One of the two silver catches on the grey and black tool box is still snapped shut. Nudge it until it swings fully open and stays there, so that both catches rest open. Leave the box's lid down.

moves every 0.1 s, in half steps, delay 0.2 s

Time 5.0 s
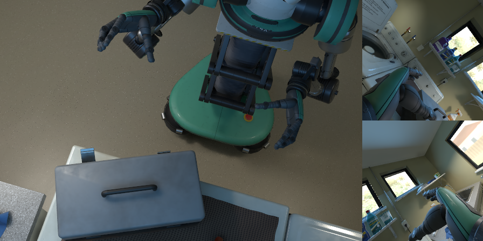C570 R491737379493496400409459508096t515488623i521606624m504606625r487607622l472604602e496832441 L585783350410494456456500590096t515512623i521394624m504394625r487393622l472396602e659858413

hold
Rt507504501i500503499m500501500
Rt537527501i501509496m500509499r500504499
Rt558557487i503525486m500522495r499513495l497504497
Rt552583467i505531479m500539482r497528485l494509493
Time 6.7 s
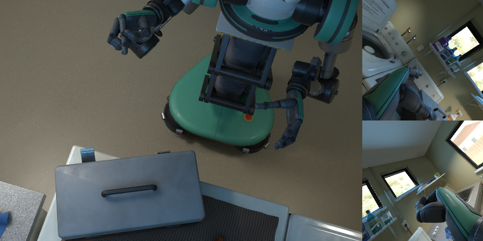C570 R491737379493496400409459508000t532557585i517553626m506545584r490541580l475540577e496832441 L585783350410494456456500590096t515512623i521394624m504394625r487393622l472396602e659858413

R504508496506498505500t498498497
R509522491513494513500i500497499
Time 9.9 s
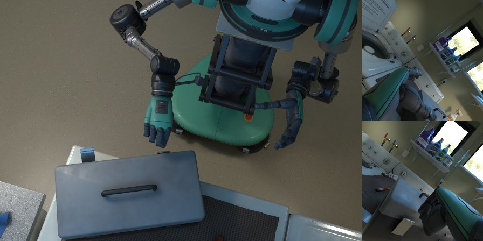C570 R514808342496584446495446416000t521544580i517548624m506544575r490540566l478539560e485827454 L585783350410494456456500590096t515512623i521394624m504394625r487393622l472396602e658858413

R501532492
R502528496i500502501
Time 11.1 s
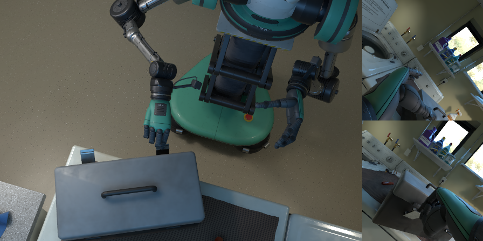C570 R513822348496583445495445417000t521544580i517547624m506544575r490540566l478539560e484830466 L585783351410494456456500590096t515512623i521394624m504394625r487393622l472396602e659858413

R498522518 L500498500
R499522516i500502501 L500498502
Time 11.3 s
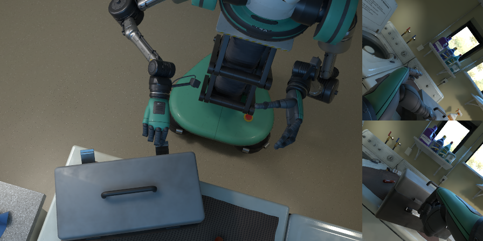C570 R513824349497584445495445417000t521544580i518544623m506544575r490540566l478539560e483830467 L585783350410494456456500590096t515512623i521394624m504394625r487393622l472396602e659858413

R497514512i500501500
R498500504
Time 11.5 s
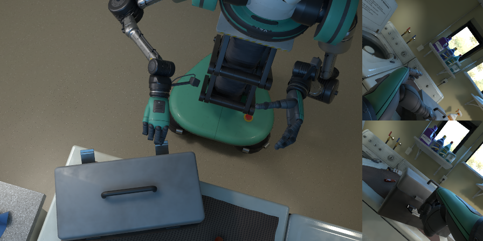C570 R513825351497583445495445417000t521544580i517547624m506544575r490540566l478539560e483830470 L585782350410494456456500590096t515512623i521394624m504394625r487393622l472396602e658858413

R498474500i500496499
R498446502i500497499
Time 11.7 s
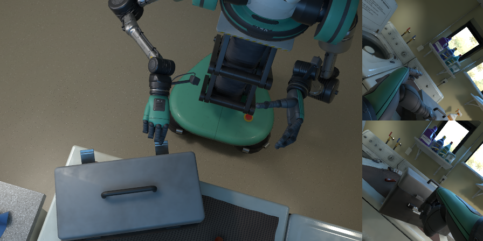C570 R513825352496583445495445417000t521544580i517549625m506544575r490540566l478539560e482829471 L585783350410494456456500590096t515512623i521394624m504394625r487393622l472396602e658858413

R497416506
R499402510i500502501
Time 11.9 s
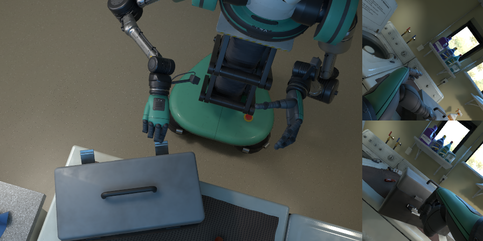C570 R513821352497584446495445416000t521544580i518546624m506544575r490540566l478539560e482828470 L585783350410494456456500590096t515512623i521394624m504394625r487393622l472396602e658858413

R499398516i500502501
R496406522
